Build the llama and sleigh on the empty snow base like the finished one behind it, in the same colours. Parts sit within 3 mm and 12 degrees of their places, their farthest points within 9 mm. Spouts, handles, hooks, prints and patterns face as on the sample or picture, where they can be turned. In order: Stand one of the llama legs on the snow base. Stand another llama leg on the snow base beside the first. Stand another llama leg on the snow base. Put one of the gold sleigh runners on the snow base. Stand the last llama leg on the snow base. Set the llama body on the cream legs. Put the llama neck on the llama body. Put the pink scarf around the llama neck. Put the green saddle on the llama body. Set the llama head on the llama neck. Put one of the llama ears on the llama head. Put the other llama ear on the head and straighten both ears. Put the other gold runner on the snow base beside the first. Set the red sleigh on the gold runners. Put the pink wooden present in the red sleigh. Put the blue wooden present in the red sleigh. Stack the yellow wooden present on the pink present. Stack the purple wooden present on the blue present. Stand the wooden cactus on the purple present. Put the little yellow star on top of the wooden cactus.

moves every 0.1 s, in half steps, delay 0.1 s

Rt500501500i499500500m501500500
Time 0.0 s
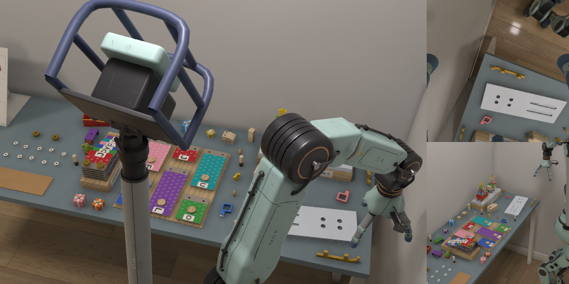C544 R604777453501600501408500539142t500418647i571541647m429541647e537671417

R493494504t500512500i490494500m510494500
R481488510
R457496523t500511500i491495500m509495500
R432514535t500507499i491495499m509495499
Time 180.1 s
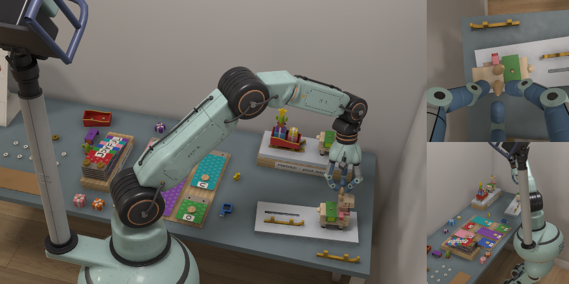C544 R595797504504595469432525569021t500481646i516509647m484509646e518702496

R501514494
hold
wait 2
Rt500505500i496498500m504498500
hold
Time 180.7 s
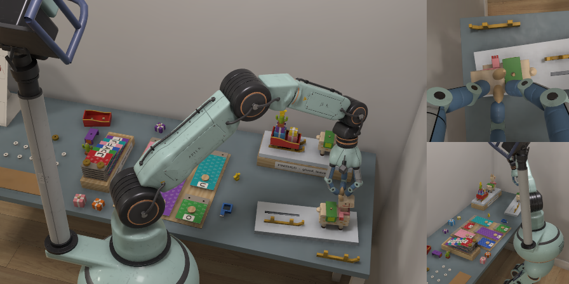C544 R595799503503595469432525569021t500481646i516509647m484509646e518703496

Ri496498500m504498500
Rt500505500i496497500m504498500
Rt500505500i496497500m504498500
Ri498499500m504498500
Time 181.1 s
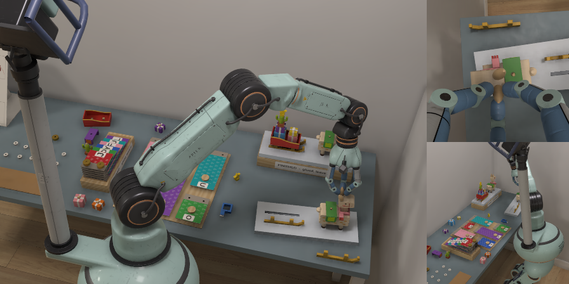C544 R595799503503595469432525569011t500487647i512507647m488507647e518703496

Rt500505497i493496496m507496496
Rt500515491i479488486m520488486
Rt500524484i469482474m530483475
Rt500520488i474485480m524486481
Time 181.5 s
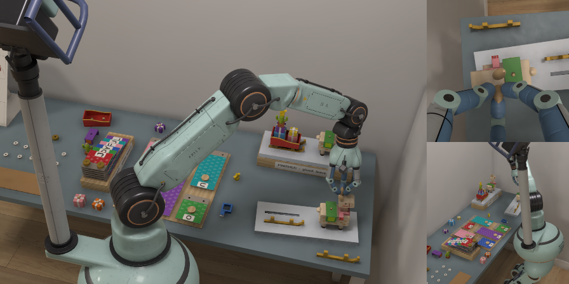C544 R595799503503595469432525569008t500488646i511506647m490506646e518703496

Ri475486481
hold
hold
R500500500504500499500
R502498499510500500500
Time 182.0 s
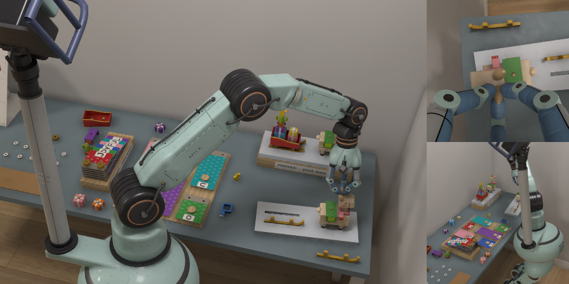C544 R595799503504595470432524570006t500489646i510506646m491506646e518703495

R505498495514500503500
R507498496516500504500
R507498496518500502500
R505500497518500502500
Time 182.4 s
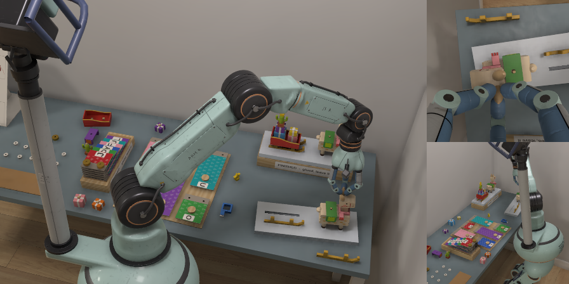C544 R596798503501598481432515572006t500489646i510506646m491506646e519702492

R505500495516500502500
R505500495516500502500
R507500496516500504500
R507500496517500504500
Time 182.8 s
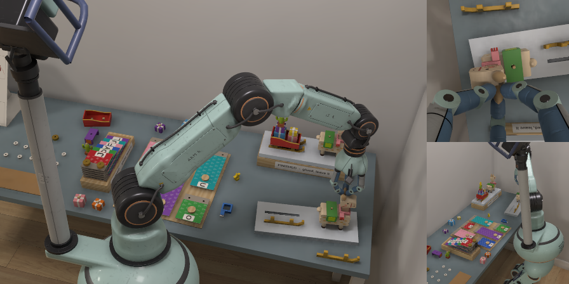C544 R597798502500600492432506573006t500489646i510506646m491506646e520701489

R505500497514500501500
hold
hold
Rm523486482
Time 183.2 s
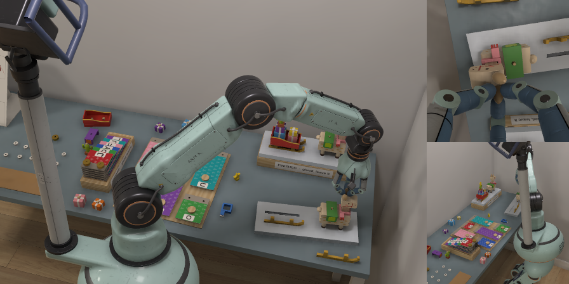C544 R598798502498600499431499573006t500489646i510506646m491506646e521701486

R500506500
R500510500
R500512500t500520488i474485480m525486481
R500514500t500522485i471483476m528484477
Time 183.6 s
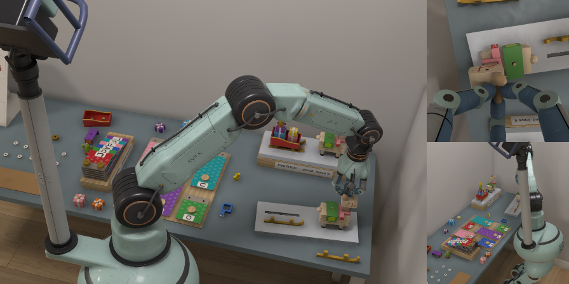C544 R598799502499600499431500573006t500489646i510506646m491506646e521702486

R498516500t500525483i469481472m530482473
R498518500t500525483i467481471m532481472
R500518500
hold
hold
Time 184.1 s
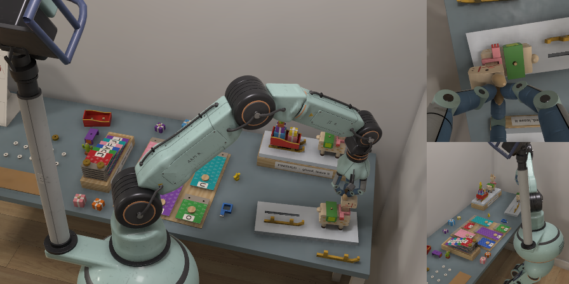C544 R598800502499600499431500573006t500490645i510506646m491506645e521702486

R500502500
hold
hold
hold
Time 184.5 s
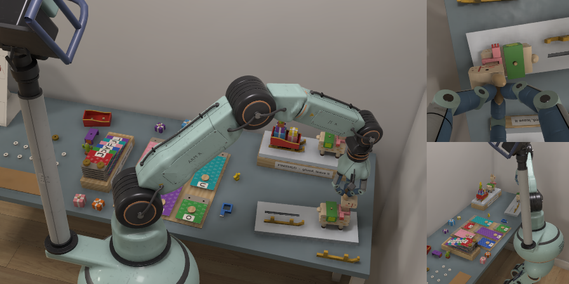C544 R598799502499600499431500573006t500490645i510506646m491506646e521702486

hold
hold
R500500498
R500498498
Rt500523485i470482474m530483475
Rt500518489i476486482m523486482
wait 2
R500498500m524486482
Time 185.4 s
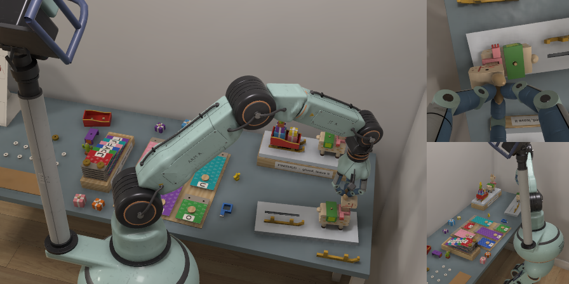C544 R598799502498600499431499573006t500489645i510506646m491506646e521702486

R500496500
hold
hold
hold
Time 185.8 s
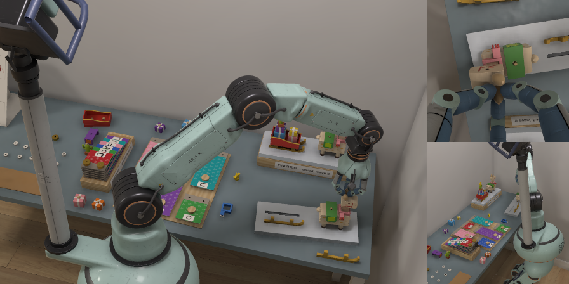C544 R598799502498600499431499573006t500489645i510506646m491506646e521702486

hold
hold
R498496500
hold
R500498500
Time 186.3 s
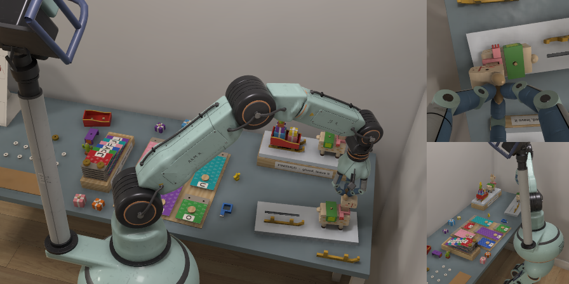C544 R598798502498600499431500573006t500489645i510506646m491506646e521701486

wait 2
R500498500
R500496500
hold
R500496500
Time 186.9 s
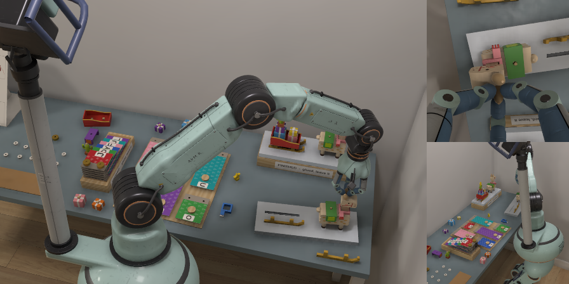C544 R598798502498600499431499573006t500489645i510506646m491506646e521701486

hold
Rt500521487i472484478m527484478
Rt500524485i470483475m529483475
R500502500t500526482i467481471m532481471
R500506500
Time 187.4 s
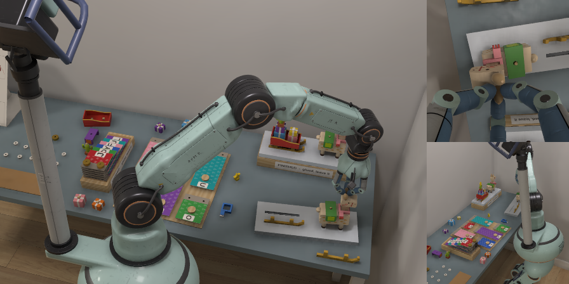C544 R598798502498600499431500573006t500489645i510506646m491506646e521701486

R500508500t500524484i470483474m530483474
R500510500t500518489i476486482m523486482
R498512500
R498514500t500521487i473484479m526484479
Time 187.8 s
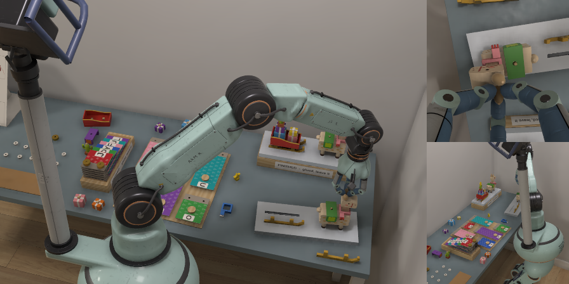C544 R598799502499600499431500573006t500489645i510506646m491506646e521702486

R500514500t500523485i470483475m529483475
Rt500526482i467481471m532481471
R502502500500500500500m532481472
R500500500
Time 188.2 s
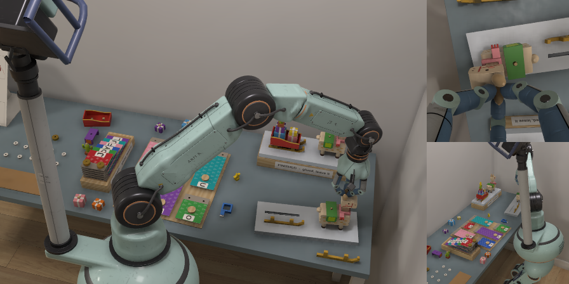C544 R598799502499600499431500573006t500490645i510506646m491506645e521702486

hold
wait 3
Rt500524484i469482473m530482474
R498502500500500502500t500512493i483490489m516490489
Rt500499500i500500501m500500501
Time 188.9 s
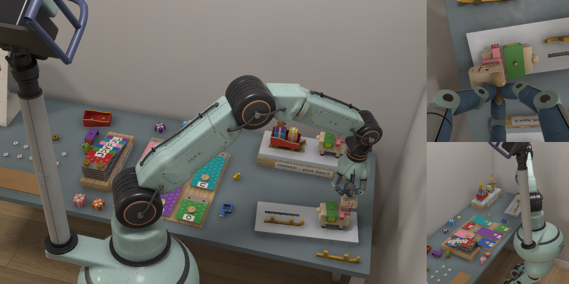C544 R598799502499600499431500573006t500490645i510506646m491506645e521702486

Rt500498500i502501500m498501500
Rt500496500i503502500m497502500
Ri503502499m497502499
hold
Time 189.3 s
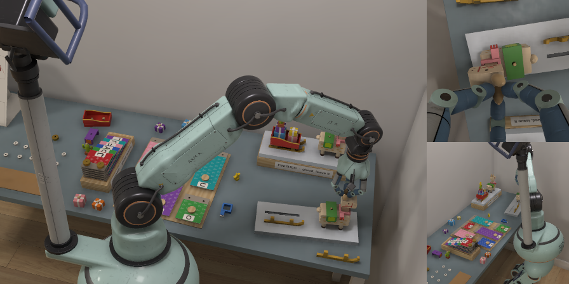C544 R597799502498600499431499573011t500486645i512507646m488507646e521702486

Ri503502500m498502500
Rt500498501m498501501
Rt500497501m498501501
Rm498501501
hold
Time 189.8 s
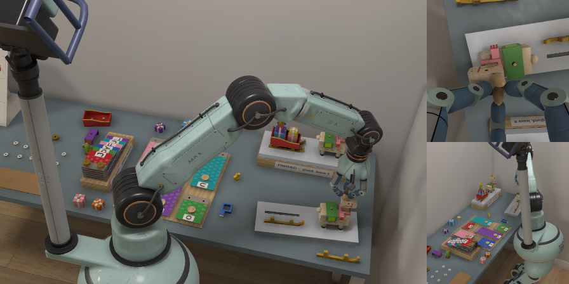C544 R598800502498600499431499573020t500482646i516509646m485509646e521702486

hold
R500486500t500499500
R500472500500502500500
R500466498503514497500
R499470498504528491500
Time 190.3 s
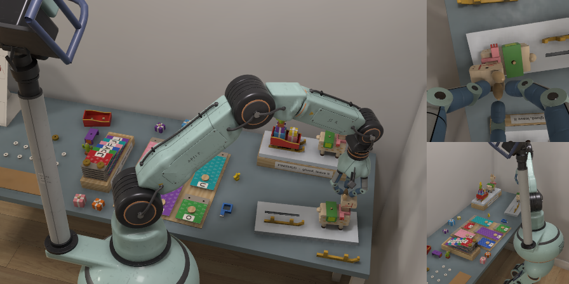C544 R598796502499600499433499574021t500481646i516509646m484509647e519699486

R497478495507540487500
R494486492512548486500
R491492487513552487500
R489498487515552487500
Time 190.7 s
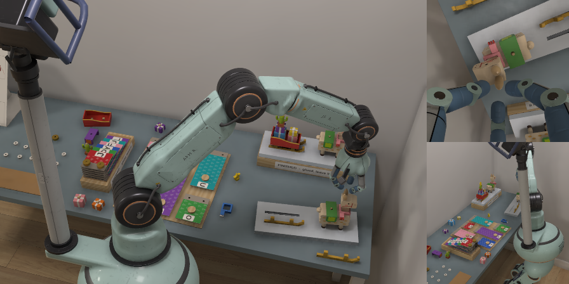C544 R597791501509599506460498592021t500481646i516509646m484509647e513692483

R489500487517550490500
R489500485517550490500
R487502485519552490500
R487500485521550491500
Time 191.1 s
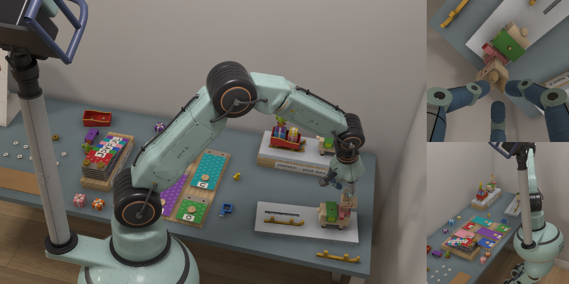C544 R595791498520597513497488599021t500481646i516509646m484509647e507686481

R489500487520544493500
R492500490518536494500
R495502495511522497500
R499500498
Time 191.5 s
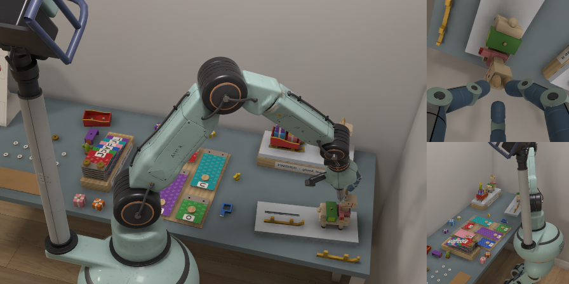C544 R593791495530593519526473593021t500481646i516509646m484509647e503683479

hold
hold
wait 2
R500502500
hold
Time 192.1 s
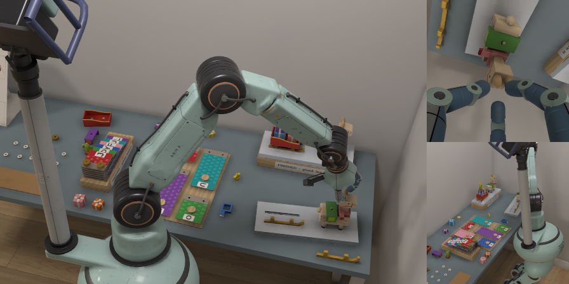C544 R593791495531593519527472592021t500481646i516509646m484509647e503683479

hold
hold
R503508503
R505518503
R507522504
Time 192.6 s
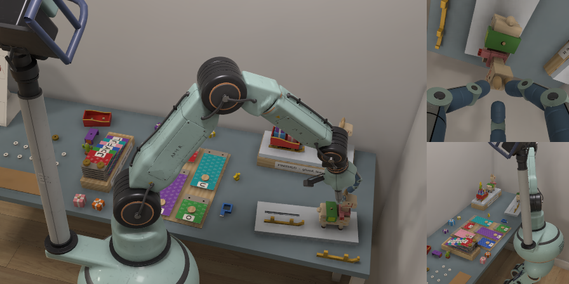C544 R593793496530593519527472592021t500481646i516509646m484509647e504683479

R507522506
R507522506
R505520503
R503512503
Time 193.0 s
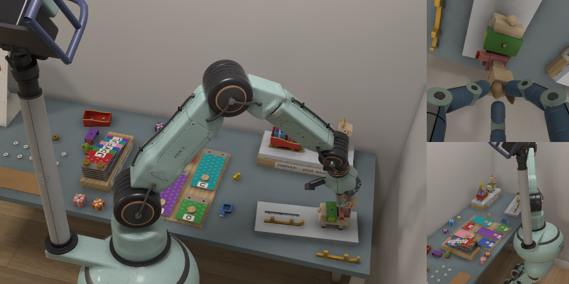C544 R595798497530593519527472592021t500481646i516509646m484509647e508686480

hold
hold
hold
Rt500504500i497498500m504497500
hold
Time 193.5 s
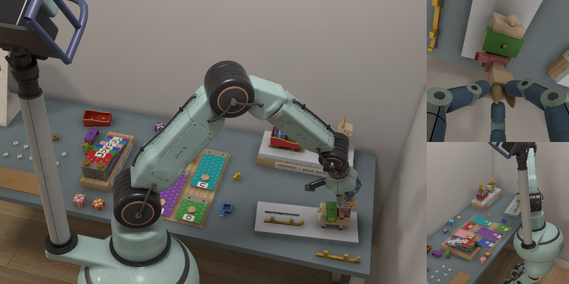C544 R595798497530593519527472592020t500481646i516509646m484509647e508686480

Rt500504500i497498500m504497500
Rt500504500i496498500m505497500
Rt500504500i496498500m505498500
Rt500499500m501500500
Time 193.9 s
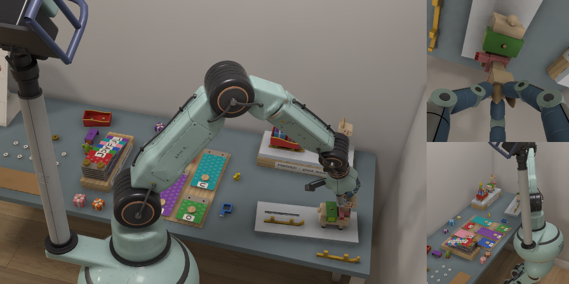C544 R595798497531593519527472592011t500486647i512507646m489507647e508686480

Rt500499500i496498500
Rt500511495i488493493m515491491
Rt500522488i476486482m527484480
Rt500522488i476486481m527484480
hold
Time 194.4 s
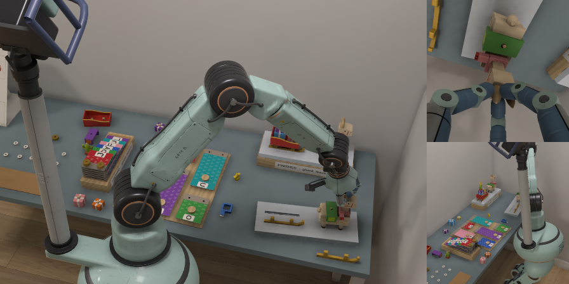C544 R595798497530593519527472592007t500487646i509505646m491506646e508686480

Ri478487483
hold
Rm524484481
hold
R502500500497498505500
R504500501491494512500
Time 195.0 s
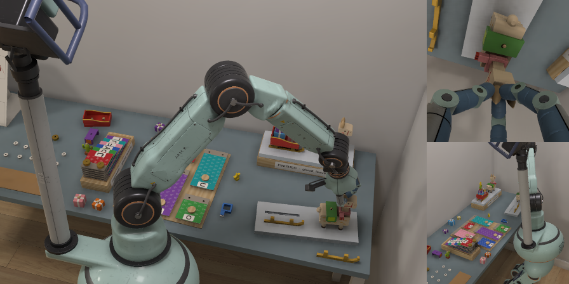C544 R595798497530593519527472592006t500487646i508505646m491506646e508686480

R505500503486492517500
R505500503483492519500
R505500503483492519500t500522487i477486481m526483479
R505500503485492519500t500520488i478486483m524484481
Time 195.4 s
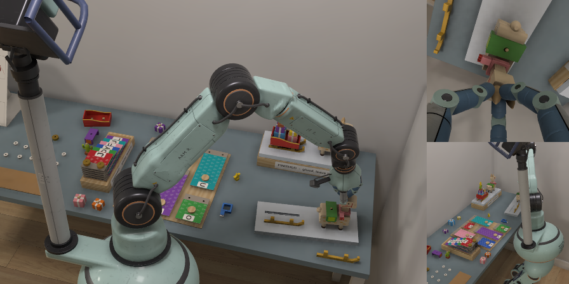C544 R596798497517598510524486596006t500487646i508505645m491506646e513691482

R507502504485494519500t500522487i477486482m526483479
R507502504483494519500
R504502501487494513500
R502502500494496507500t500524485i474484479m528481476
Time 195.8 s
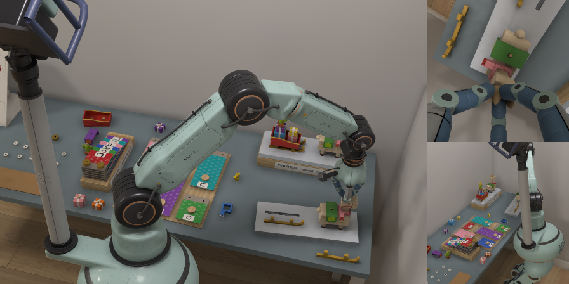C544 R597798498505600500520500598006t500487646i508505645m491506646e518697484

Rt500527482i472483475m531480472
Rt500526483i473483476m530480473
Rt500520488i479487484m524483481
hold
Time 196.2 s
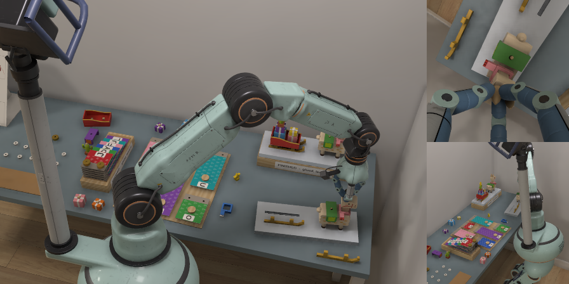C544 R597798498502600497519503598006t500487646i508505645m491506646e519699485

hold
R500506500t500521488
R500510500
R500514500t500523485i476486481m527481477
R500514500t500526483i473484477m530480473
R500516500t500528481i471482474m532478470
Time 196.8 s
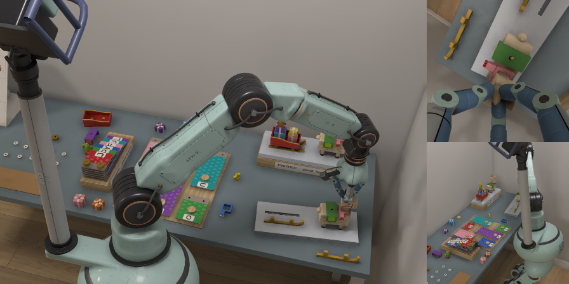C544 R597799498502600497519502598006t500487646i508505645m491506646e519699485

R500520500
R500524500
R500526500t500527482i470483473m533480470
R500526500
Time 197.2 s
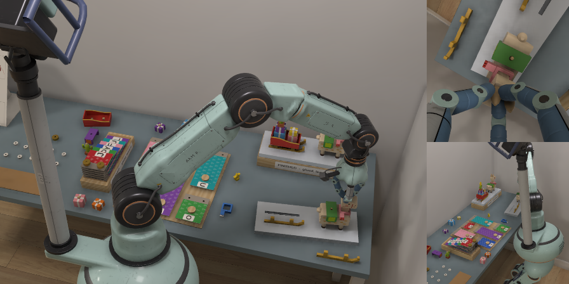C544 R597800498502600497519502598005t500487646i507505644m492506646e519699485

hold
hold
R500512500
R500502500
R500502500
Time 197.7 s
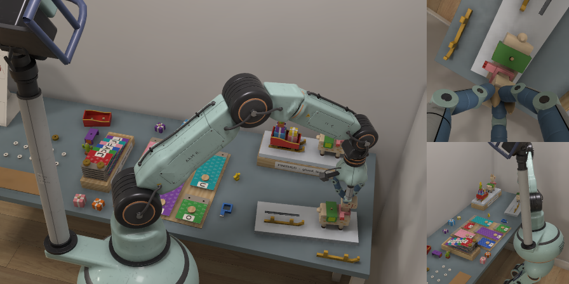C544 R597800498502600497519503598005t500488646i507505644m492507646e519699485

hold
hold
R500500500
hold
Rt500525484i474484478m530480473
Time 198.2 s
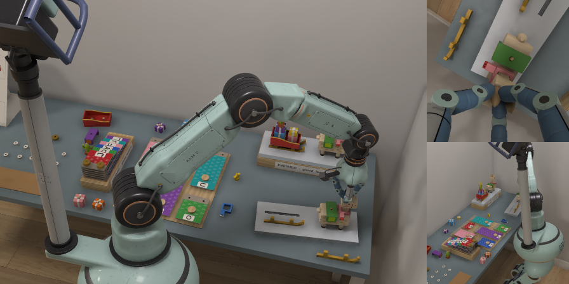C544 R597800498502600497519503598005t500488646i507505644m492507646e519699485

Rt500520489i480487485m524484481
hold
hold
Rt500511495i489493493m513491492
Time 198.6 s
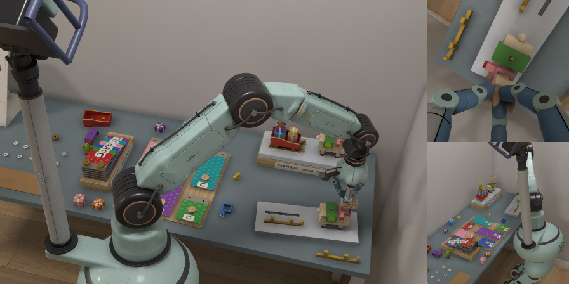C544 R597800498502600497519503598006t500487646i507505644m492507646e519699485

Rt500501500i499500500m501500500
Rt500498500i501501500m498501500
Rt500496499i503502500m497502500
Rt500495499i505503500m494503499
Rt500494499i508504501m493503499
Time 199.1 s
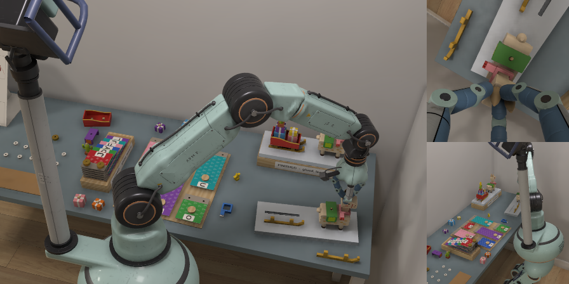C544 R597800498502600497519503598012t500484646i509507645m489508647e519699485

Rt500498501m494502500
Ri504501502m497500501
Ri502500501
hold
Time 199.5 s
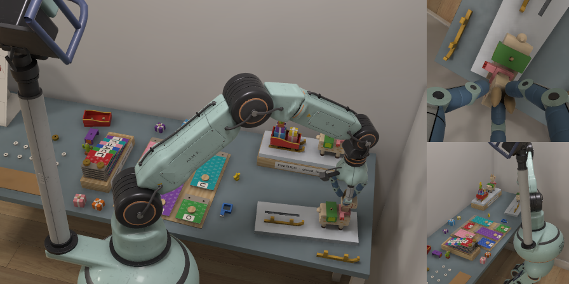C544 R597800498502600497519503598023t500481647i516510646m483510647e519699485

hold
R500480500
R500460500500504500500
R497444495500518500500
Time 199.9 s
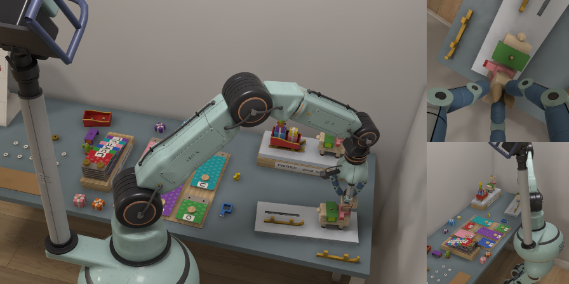C544 R597797498502600497519503598023t500481647i517510646m483510647e519698485

R495440488500536500500
R492458484502556499500
R490482481502570499500
R489494477500578498500
